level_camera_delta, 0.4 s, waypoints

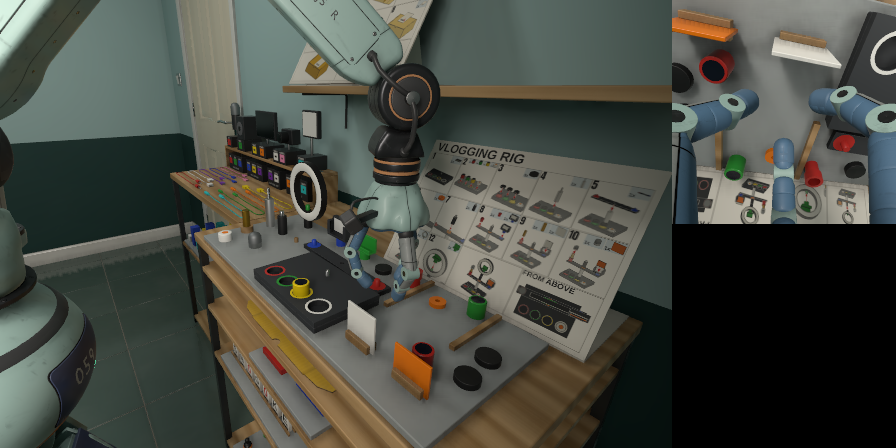R 77 261 458, -1 100 0, -31 -1 95, 44, tips 0 -30 146, 26 15 147, -26 15 146. Base. Camera 1195, 0 35 94, 100 -1 0

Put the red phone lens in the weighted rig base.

R547538446500500499501t500500500i500500499m500500500 B500500500
